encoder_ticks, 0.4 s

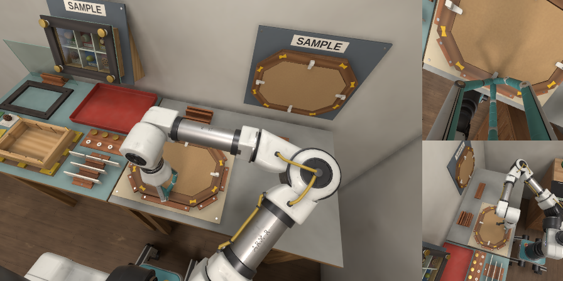R joints 127 34 -92 123 -68 89 3, 379 -35 904, 0 0 -100, -7 -100 0, 0, tips 0 -4 199, 5 5 199, -5 5 199. Torso joints 174. Base. Camera 186 -238 1583, 53 13 -84, 25 -97 1
3492,2431,1005,3444,1275,3063,2078,0,0,-4,199,5,5,199,-5,5,199,174,0,0,2048

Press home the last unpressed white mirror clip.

3494,2433,1017,3445,1284,3073,2047,12,0,10,193,-12,-6,191,12,-6,191,174,0,0,2048
